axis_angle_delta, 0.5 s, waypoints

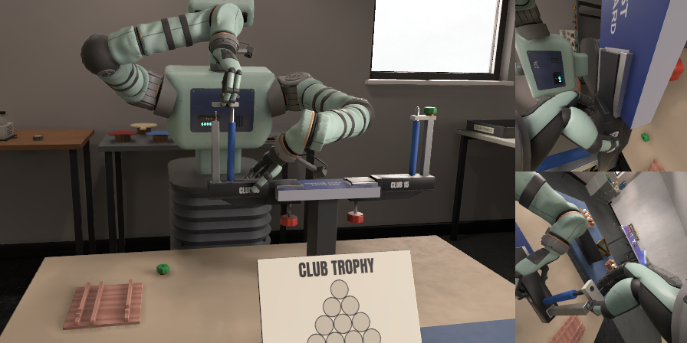R 496 -42 412, 4 -20 -98, 99 15 1, 18, tips 14 25 104, 18 55 105, 4 55 105. L 494 18 221, 0 -67 -75, 100 -1 0, 34, tips 14 -13 105, 19 -59 105, 4 -60 105. Base. Camera 1562 -181 498, -96 19 -22, 19 98 2

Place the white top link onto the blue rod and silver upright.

right position: -0.1 -0.3 -0.8; rotation: 0.00 0.00 1.00 3.1; gripper: 0.3; thumb: 0.1 0.9 -0.2; index: 0.0 -0.6 -0.2; middle: 0.0 -0.3 -0.1
left position: 0.0 0.2 0.1; rotation: 0.91 -0.41 -0.01 0.1; gripper: 1.9; thumb: 0.3 -3.5 -1.1; index: -0.2 2.2 -0.8; middle: -0.1 1.1 -0.4
base: 0.0 0.0 0.0
